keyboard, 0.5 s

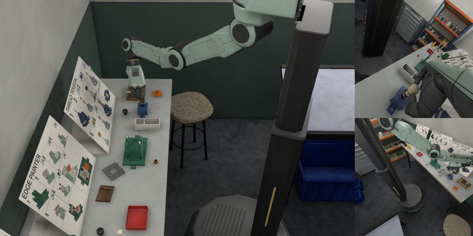R -189 1216 1542, -1 100 0, 19 0 -98, 16, tips 22 32 129, 23 81 131, 8 53 89, -14 48 80. Base. Camera 1313, 0 66 75, 100 1 0

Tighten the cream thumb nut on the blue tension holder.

> q3 x5 thumb 1 1 0 index 1 -4 -1
